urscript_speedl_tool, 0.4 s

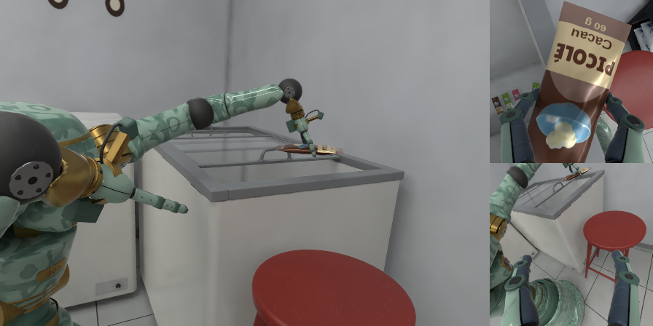R -108 133 369, 32 41 85, 88 20 -43, 83, tips 0 -50 96, 0 49 97. L 191 170 883, 42 91 2, 5 0 -100, 64, tips 0 39 96, 0 -36 96. Camera 1142, 1 24 97, 100 -6 0

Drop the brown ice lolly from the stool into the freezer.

speedl(in_tool([0.000, 0.000, 0.000, 0.00, 0.00, 0.00]), a=5) # right
rq_move(0) # right
set_thumb([0.000, 0.000, 0.000]) # right
set_index([0.000, 0.000, 0.000]) # right
speedl(in_tool([-0.040, -0.208, 0.001, 0.28, 0.00, -0.63]), a=5) # left
rq_move(104) # left
set_thumb([0.000, 0.000, 0.000]) # left
set_index([0.000, 0.000, 0.000]) # left
